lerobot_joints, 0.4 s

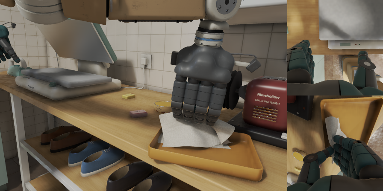R joints 41 60 33 -123 91 -56, 533 -687 950, 15 15 -98, -91 -35 -20, 0, tips 0 -17 179, 43 5 182, 14 5 182, -14 5 182, -43 5 182. L joints 1 78 129 66 -79 130, 441 406 1032, 41 0 -91, 0 -100 0, 156, tips 0 97 180, 43 -93 183, 14 -93 183, -14 -93 183, -43 -93 183. Torso joints 565. Camera 68 -901 1115, 74 63 -24, 65 -76 3
{"right_j1.pos": 41.4, "right_j2.pos": 59.7, "right_j3.pos": 33.2, "right_j4.pos": -122.8, "right_j5.pos": 91.2, "right_j6.pos": -56.0, "right_grip.pos": 0, "right_thumb_x.pos": 0.0, "right_thumb_y.pos": -16.9, "right_thumb_z.pos": 178.6, "right_index_x.pos": 42.7, "right_index_y.pos": 5.0, "right_index_z.pos": 182.5, "right_middle_x.pos": 14.2, "right_middle_y.pos": 5.0, "right_middle_z.pos": 182.5, "right_ring_x.pos": -14.2, "right_ring_y.pos": 5.0, "right_ring_z.pos": 182.5, "right_little_x.pos": -42.7, "right_little_y.pos": 5.0, "right_little_z.pos": 182.5, "left_j1.pos": 1.2, "left_j2.pos": 78.1, "left_j3.pos": 129.4, "left_j4.pos": 65.9, "left_j5.pos": -79.2, "left_j6.pos": 129.5, "left_grip.pos": 100, "left_thumb_x.pos": 0.0, "left_thumb_y.pos": 96.6, "left_thumb_z.pos": 180.2, "left_index_x.pos": 42.7, "left_index_y.pos": -93.4, "left_index_z.pos": 183.4, "left_middle_x.pos": 14.2, "left_middle_y.pos": -93.4, "left_middle_z.pos": 183.4, "left_ring_x.pos": -14.2, "left_ring_y.pos": -93.4, "left_ring_z.pos": 183.4, "left_little_x.pos": -42.7, "left_little_y.pos": -93.4, "left_little_z.pos": 183.4, "t1.pos": 564.6}

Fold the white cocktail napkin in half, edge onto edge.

{"right_j1.pos": 52.5, "right_j2.pos": 59.8, "right_j3.pos": 21.1, "right_j4.pos": -126.8, "right_j5.pos": 99.6, "right_j6.pos": -59.1, "right_grip.pos": 0, "right_thumb_x.pos": 0.0, "right_thumb_y.pos": -12.7, "right_thumb_z.pos": 177.0, "right_index_x.pos": 42.7, "right_index_y.pos": 3.2, "right_index_z.pos": 181.6, "right_middle_x.pos": 14.2, "right_middle_y.pos": 3.2, "right_middle_z.pos": 181.6, "right_ring_x.pos": -14.2, "right_ring_y.pos": 3.2, "right_ring_z.pos": 181.6, "right_little_x.pos": -42.7, "right_little_y.pos": 3.1, "right_little_z.pos": 181.6, "left_j1.pos": 1.2, "left_j2.pos": 78.2, "left_j3.pos": 129.4, "left_j4.pos": 65.9, "left_j5.pos": -79.1, "left_j6.pos": 129.5, "left_grip.pos": 100, "left_thumb_x.pos": 0.0, "left_thumb_y.pos": 96.6, "left_thumb_z.pos": 180.2, "left_index_x.pos": 42.7, "left_index_y.pos": -93.4, "left_index_z.pos": 183.4, "left_middle_x.pos": 14.2, "left_middle_y.pos": -93.4, "left_middle_z.pos": 183.4, "left_ring_x.pos": -14.2, "left_ring_y.pos": -93.4, "left_ring_z.pos": 183.4, "left_little_x.pos": -42.7, "left_little_y.pos": -93.4, "left_little_z.pos": 183.4, "t1.pos": 564.6}
